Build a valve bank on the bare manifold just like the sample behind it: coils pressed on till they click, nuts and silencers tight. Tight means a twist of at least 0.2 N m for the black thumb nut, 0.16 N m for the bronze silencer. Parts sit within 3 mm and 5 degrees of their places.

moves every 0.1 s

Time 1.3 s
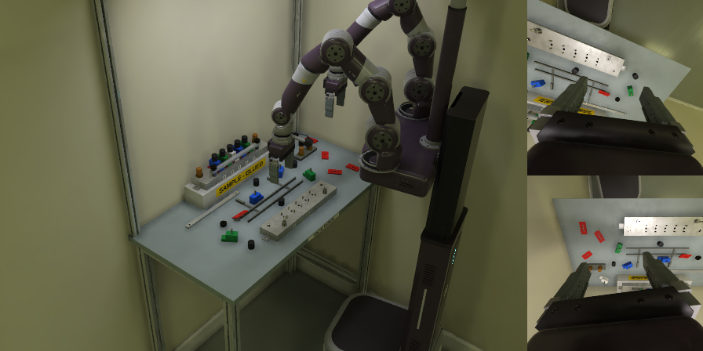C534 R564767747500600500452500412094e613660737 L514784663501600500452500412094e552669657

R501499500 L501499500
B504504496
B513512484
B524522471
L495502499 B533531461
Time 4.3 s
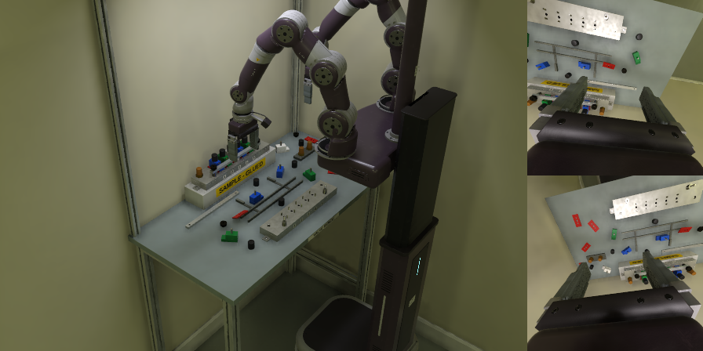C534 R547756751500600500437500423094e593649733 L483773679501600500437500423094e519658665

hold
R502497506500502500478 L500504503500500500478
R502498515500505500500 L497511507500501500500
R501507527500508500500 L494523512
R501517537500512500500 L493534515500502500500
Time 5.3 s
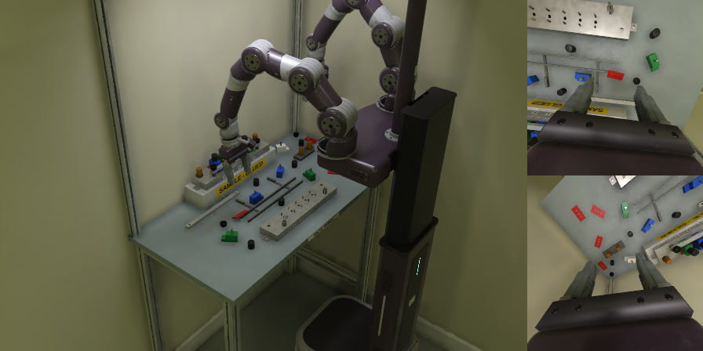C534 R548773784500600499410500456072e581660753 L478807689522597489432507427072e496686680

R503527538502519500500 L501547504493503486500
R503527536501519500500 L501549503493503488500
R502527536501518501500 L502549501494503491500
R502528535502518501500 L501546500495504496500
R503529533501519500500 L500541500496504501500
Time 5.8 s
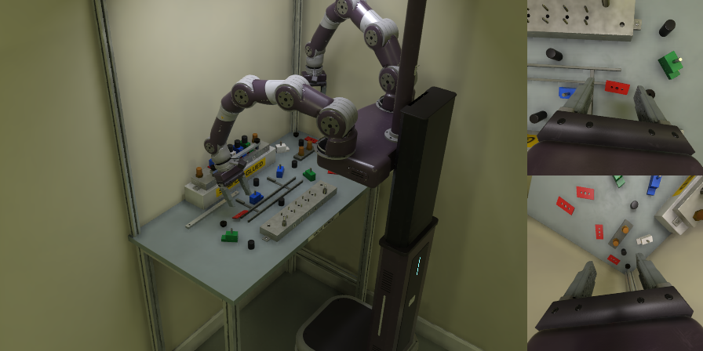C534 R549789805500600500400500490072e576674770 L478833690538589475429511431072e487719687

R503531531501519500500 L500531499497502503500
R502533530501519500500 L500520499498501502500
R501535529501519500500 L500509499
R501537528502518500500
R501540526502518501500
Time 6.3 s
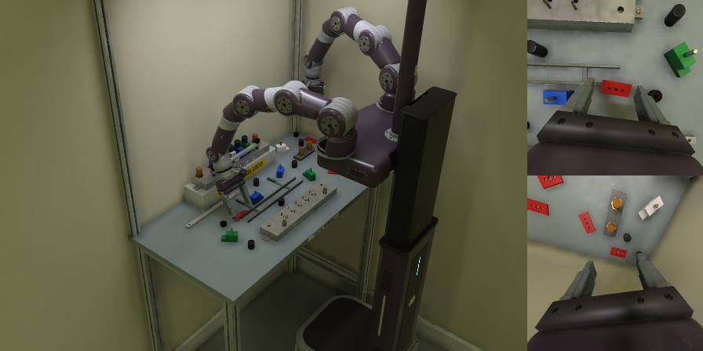C534 R550809821500600500403500526072e574694783 L478841690536589472428508432072e488729689

R501542524501519501500
R501546520501518500500
R501549517501518500500
R501548512501516501500
R500545507502513501500
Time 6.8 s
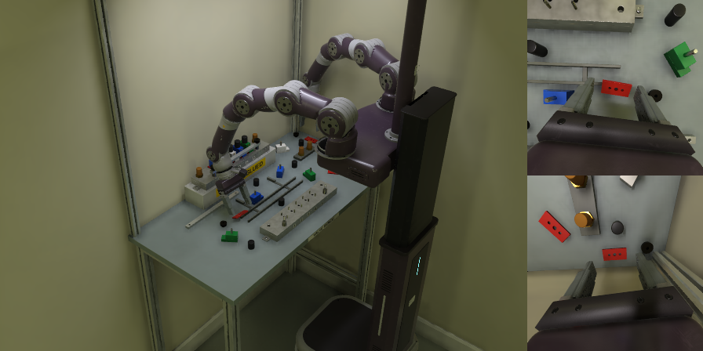C534 R550835831500600499417501555072e574722791 L478841690535589473428508432072e488729689

R500534504502509500500
R501521501501506500500
R500510499501503501500
hold
hold
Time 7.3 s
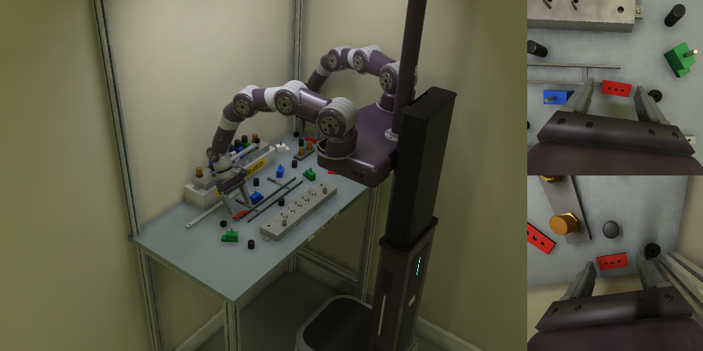C534 R550843832500600500421500562072e574734791 L478841690535589473428508432072e488729689

hold
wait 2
R501498499 L501499499
hold
R501498499
L501499499
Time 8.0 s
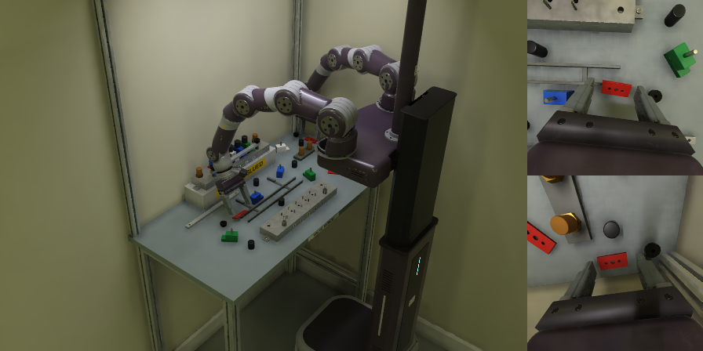C534 R550843831500600500421500562072e574733791 L478841690535589473428508432072e488728689

hold
hold
L500505499
L499512498499500500500
L499512498
L500509499
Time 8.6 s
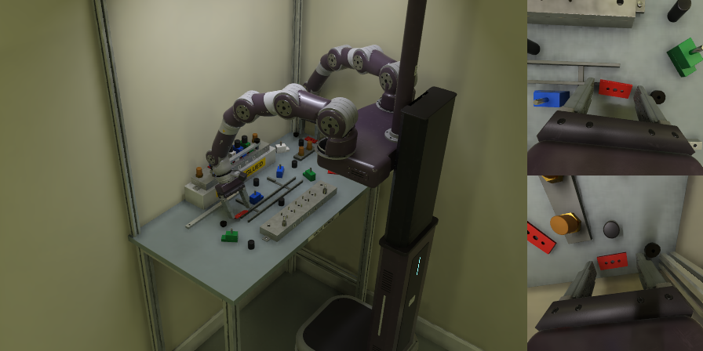C534 R550843831500600500421500562072e574733791 L478845690536589472428507431072e488733689

L500506500
L500505499
L501502499
hold
hold
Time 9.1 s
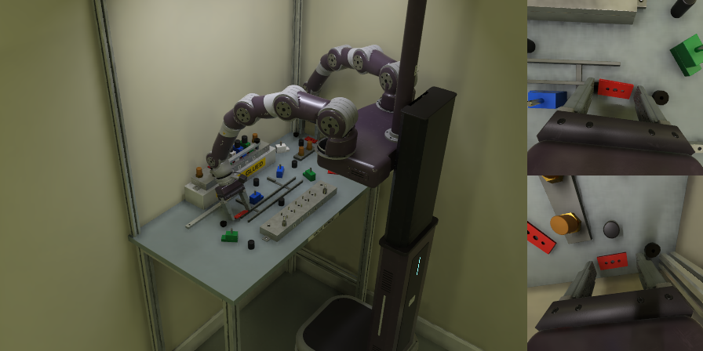C534 R550843831500600500421500562072e574733791 L478847690536589472428507431072e488736689

L501499499500500500460
L500499499500500500460
L500499499500500500460
L501500499500500500490
L501500499500500500490
L501499499500500500490
hold
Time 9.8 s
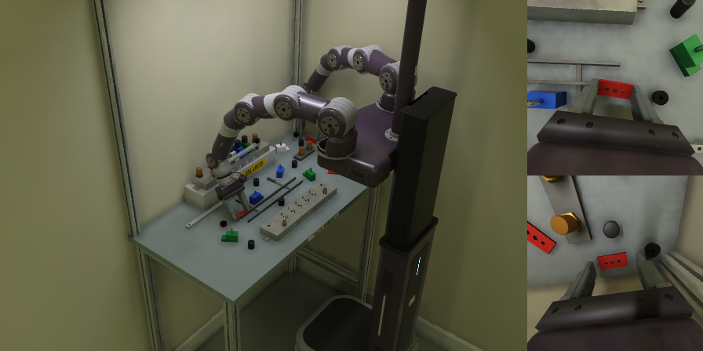C534 R550843831500600500421500562072e574733791 L478847690536589471428507431058e488736689

hold
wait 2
L502493500502502499500
L505485501503505498500
L517478503506510496500
L530476507510516495500
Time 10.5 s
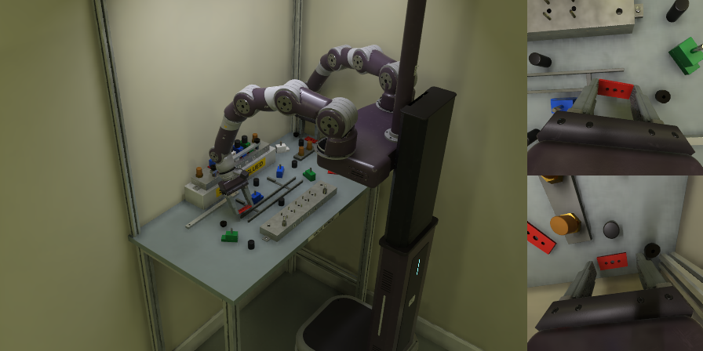C534 R550843831500600500421500562072e574733791 L483840691536590474420515441058e488728690

L542479510513524498500
L550483512516531503500
L553487514518535508500
L553490514518537511500
L553493515518538512500
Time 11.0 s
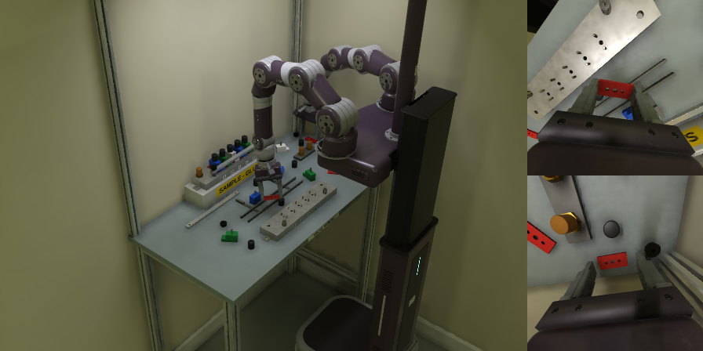C534 R550843832500600500421500562072e574733791 L510833699511599488401511505058e504707701

L554494515517538511500
Re500502501 L554495512513536507500e545498528
L554498512509532500500
L546503510505524497500
L535507506503517497500
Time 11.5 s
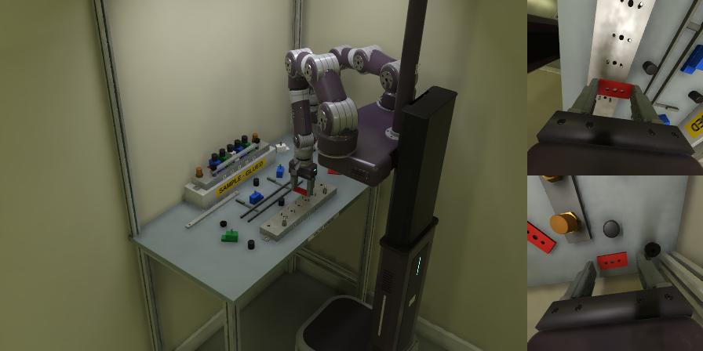C534 R550843832500600500421500562072e574734791 L537833706501600503419499559058e530706715

L519509503502509498500
L506510500
L501507499
hold
hold
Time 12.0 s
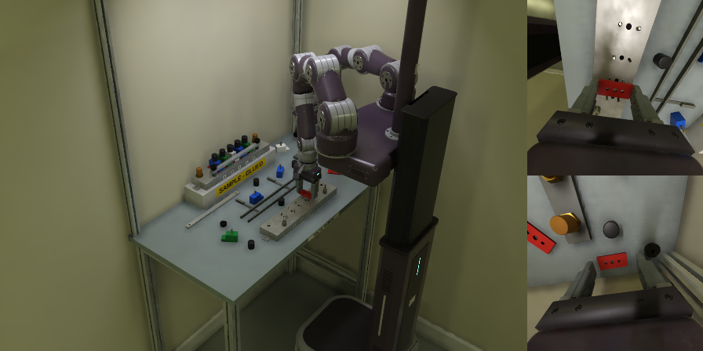C534 R550843832500600500421500562072e574733791 L540836706503600504422500563058e534710717

hold
L500499498
hold
hold
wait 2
L500500499
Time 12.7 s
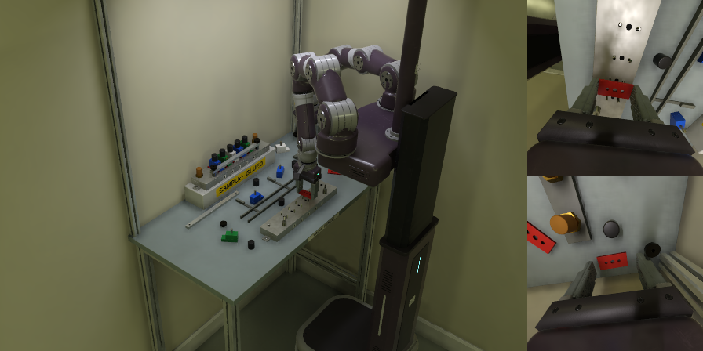C534 R550843832500600500421500562072e574733791 L540836706503600504422500563058e533710717

L498502498
L497503497
L497504497
L498504498
L499503499
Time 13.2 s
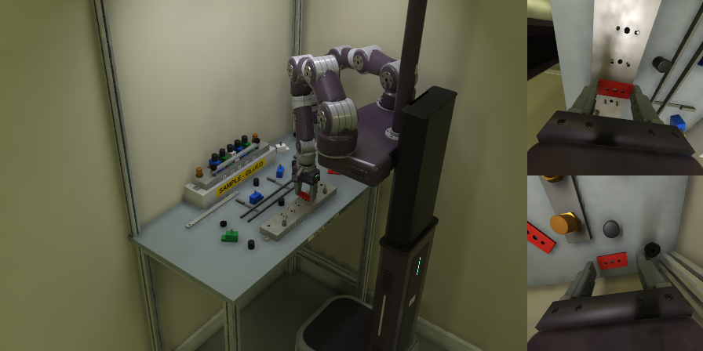C534 R550843832500600500421500562072e574733791 L538838706503600504422500563058e532712717

L500503499
L500504498
L500504498
L500504499
L500504499
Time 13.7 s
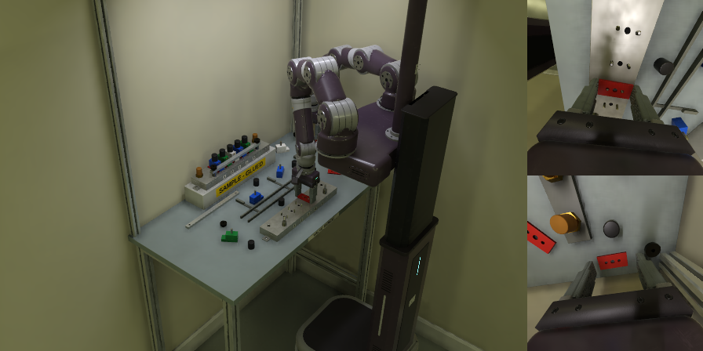C534 R550843832500600500421500562072e574733791 L538841706503600504422500563058e531715717

L500503499
L501503499
hold
L500500499
hold
hold
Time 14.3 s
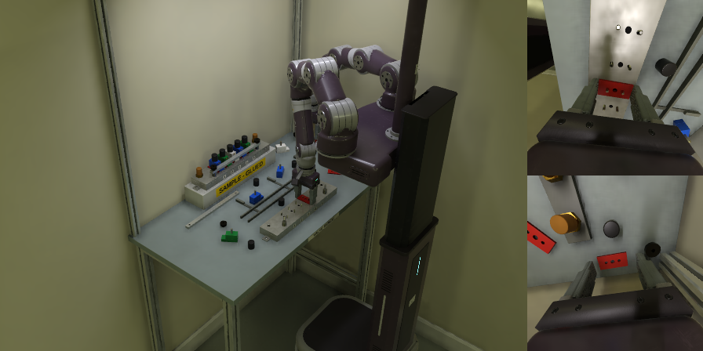C534 R550843832500600500421500562072e574733791 L538842706503600504422500563058e532716717

R502505497
R504511495500501499500
R504511496
R501508498
R500506498
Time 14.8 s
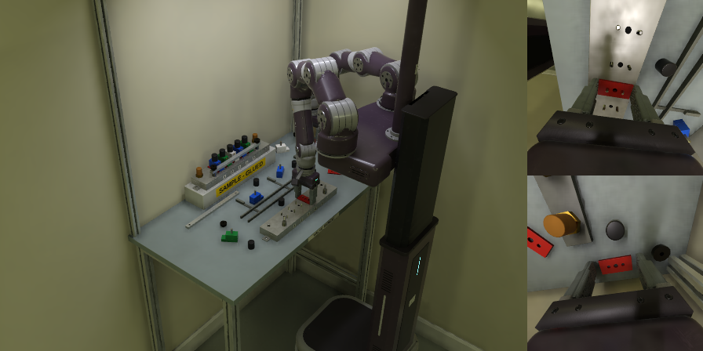C534 R552848831501600500422501562072e575738790 L538842706503600504422500563058e531716717

R500503498
R501501498
R500500499
R500499499500500500460 L500500498500500500510
R500499499500500500460 L500500498500500500509
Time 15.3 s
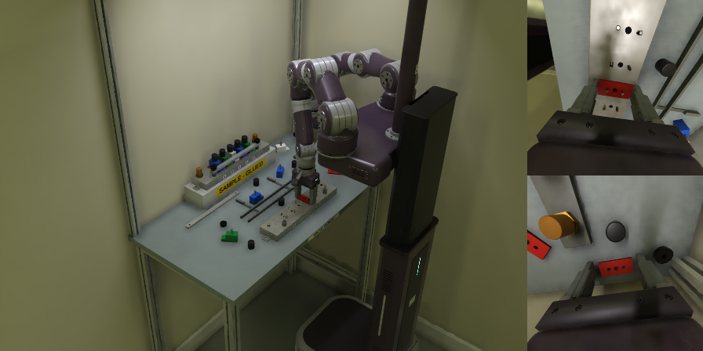C534 R552849830500600500422500562063e575740790 L538842706503600504422500563068e531716717

R500499499500500500460 L500500499
R500499499500500500490
R500499499500500500490
R500499499500500500490
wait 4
R500492499500497500500 L498491499500496500500
R500482497500493500500 L493482500500489501500
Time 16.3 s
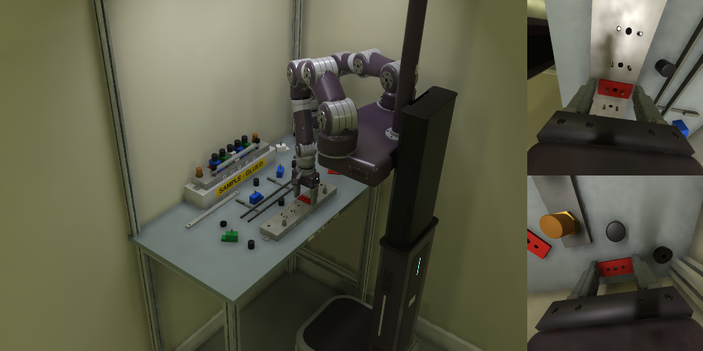C534 R551848831500600500421500561057e575738790 L538840706503600504421500561067e531715717

R500471488500485500500 L479478502499477502500
R500464476500477500500 L465478504498465502490
R499469459499468500500 L455483506498457501500
R498479445499461499500 L450490507499452500500
R498488439499457499500 L449496508499450499500
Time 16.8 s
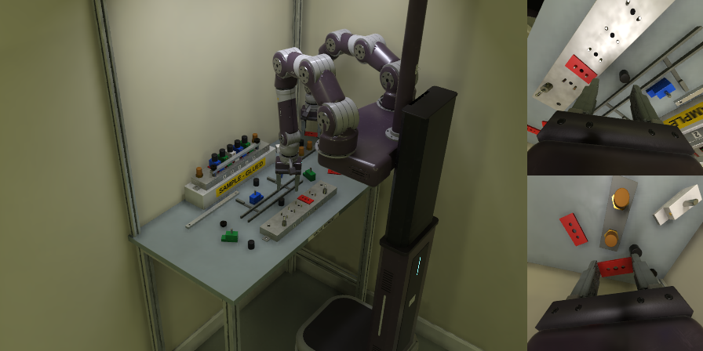C534 R550833815500600501401500515057e569715786 L519831709499600502400499498057e518704710

R499493438499454499500 L449499509499450499500
R499494440499454500500 L450501509499454499500
R499495442498454500500e489492486 L454503508500459500500e481510484
R500495443499454499500e481489472 L467506505501470500500
R500495444500454499500e480491468 L479507502500482501500
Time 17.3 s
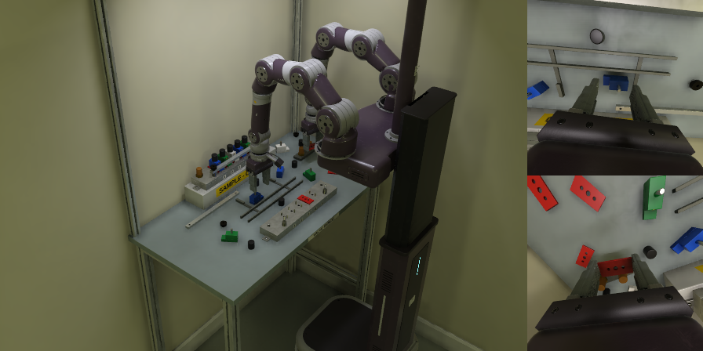C534 R549831783500600501425500434057e560705772 L494833714501600500432501427057e505707702

R499495444499454500500 L489504501500492501500
R499495444499454500500
R501496443499454500500
R503496441500454500500
R502496439500454500500
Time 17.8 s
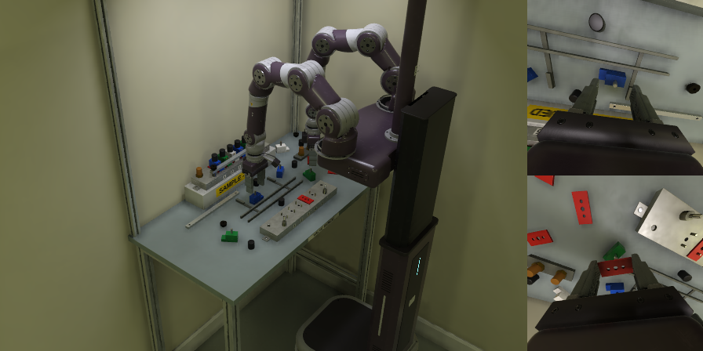C534 R547828752500600500503500400057e555701748 L491834714500600500437500422057e504709702

R502496439500455500500
R502499439500457500500
R502503442499461500500
R502512456499470500500
R502521472499479500500
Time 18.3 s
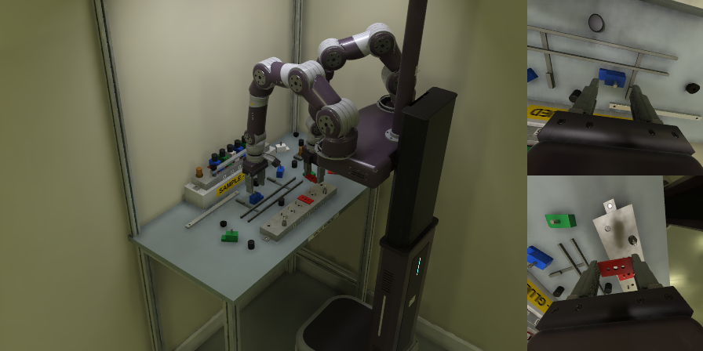C534 R545829721500600501570500429057e557702721 L491834714500600500437500422057e504709702

R503520487499488500500
R503514496
R502507499
hold
hold
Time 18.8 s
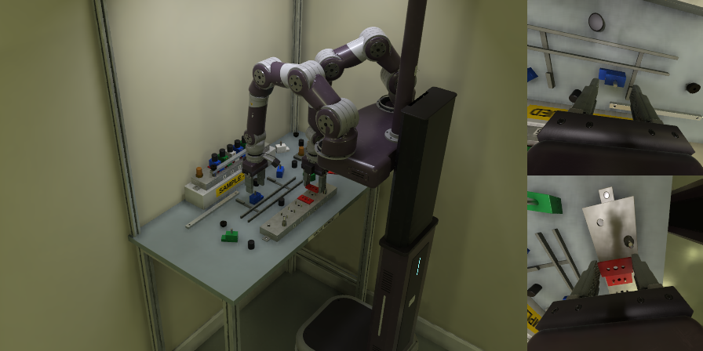C534 R546835718500600500577500436057e555709718 L491834714500600500437500422057e504709702

hold
hold
hold
R501500501 L501499501
hold
hold
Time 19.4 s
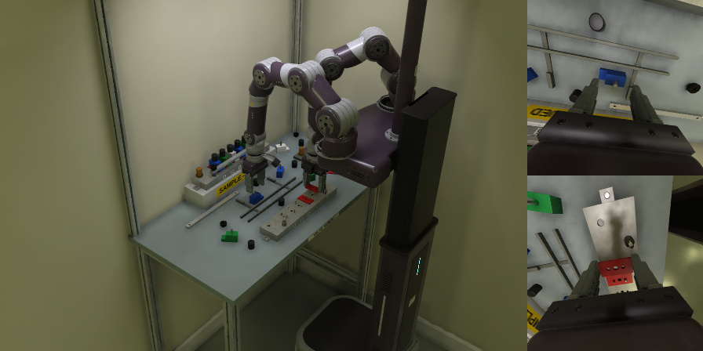C534 R546835718500600500577500436057e554709718 L491834714500600500437500422057e504709702

hold
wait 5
R501501500
R500502499500499500500
R500503498
R501505498 L501500500
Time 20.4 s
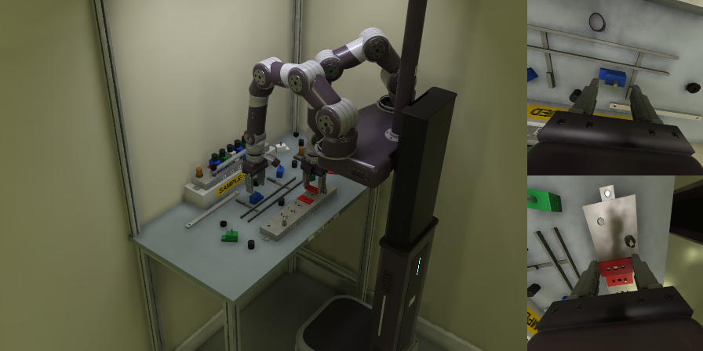C534 R545837718501600500578499437057e554710718 L491834714500600500437500422057e504709702

R500505499
R501504500
R502504500
R501504500
R501503500
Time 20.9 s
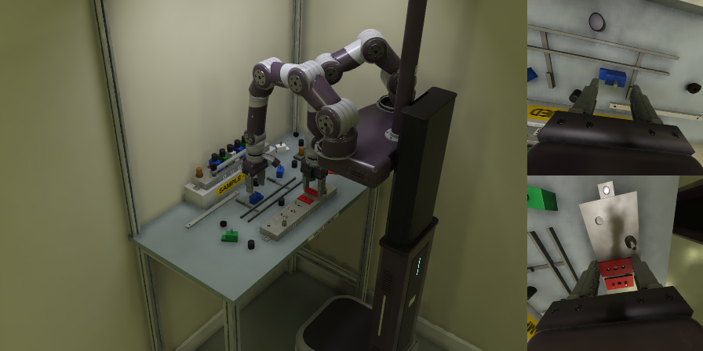C534 R545839717501600500578499437057e553713717 L491834714500600500437500422057e504709702

R501503500
R501504500
R502504500
R502503500
R501501500
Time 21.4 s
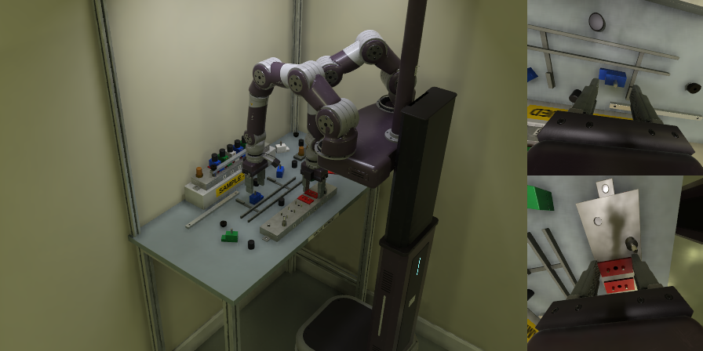C534 R545842717500600500578500437057e554715717 L491834714500600500437500422057e504709702

R501500500
hold
hold
L501505500
L501511500
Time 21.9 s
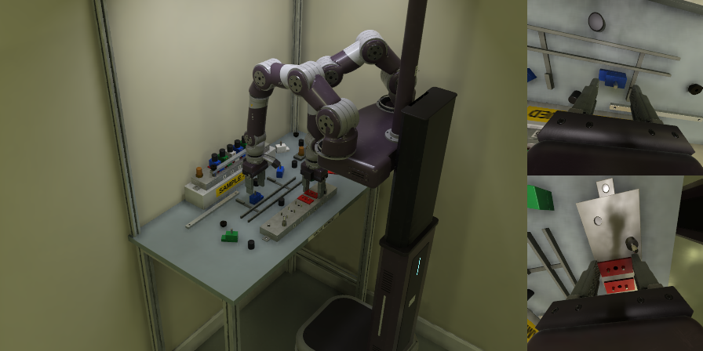C534 R545842717500600500578500437057e554715717 L491836714500600500437500422057e504710702

L500516500
L501518499
L501516499
L501513500
L501510500
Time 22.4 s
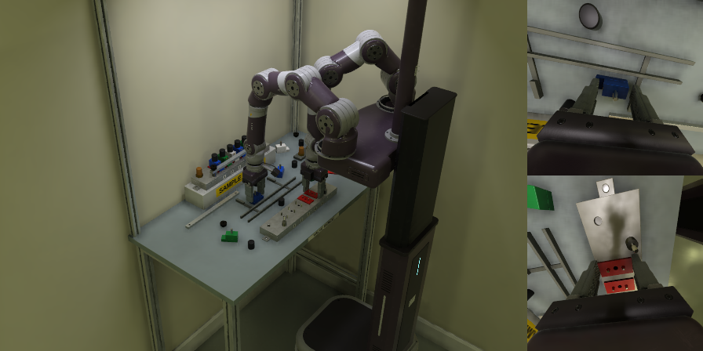C534 R545842717500600500578500437057e554715717 L491845714500600500437500422057e503719703

L501506500
L501502500
L501500500
R502500500500500500510 L501499500500501500460
R502500500500500500509 L501499500500501500460
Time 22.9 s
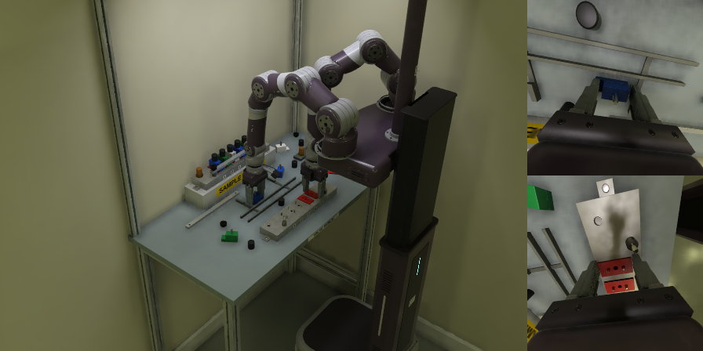C534 R545842717500600500578500437067e554715717 L491847714500600500437500423042e503721703

L501499500500500500460
L501499500500500500490
L501499500500500501490
L501499500500500501490
L501499500500500500500
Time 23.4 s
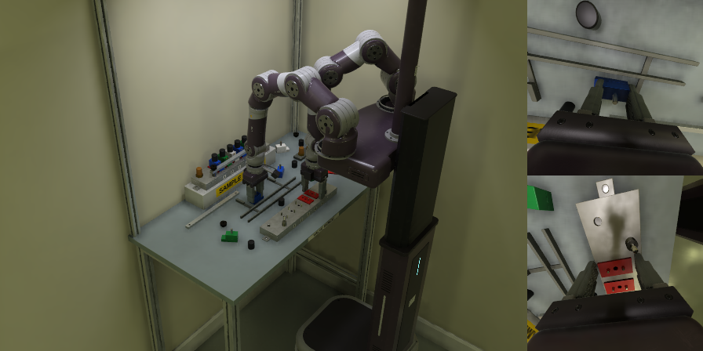C534 R545842717500600500578500437066e554715717 L491847714500600500437500423041e503721703

hold
hold
hold
hold
R501492500 L502491499500503500500
R502482501499500500500 L504482499500508500500
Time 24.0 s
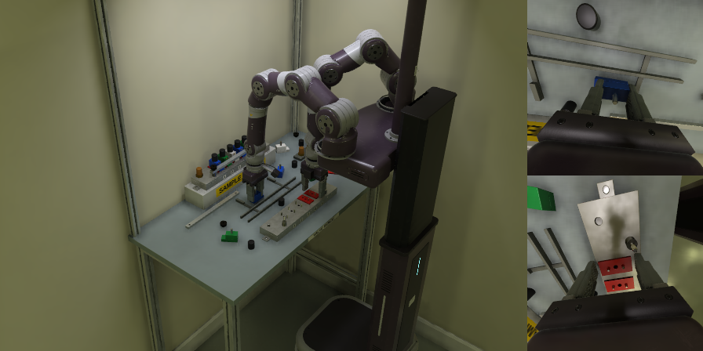C534 R545839717500600500578499437066e554714717 L491844714500600500434500425041e503720703

R506471505 L514473497500519500500
R512467512500500500506 L525468496500530500500
R522480525500500500500 L538472494499538500500
R531496536 L547479493499543500500
R534505541 L550487493499546500500e527484513
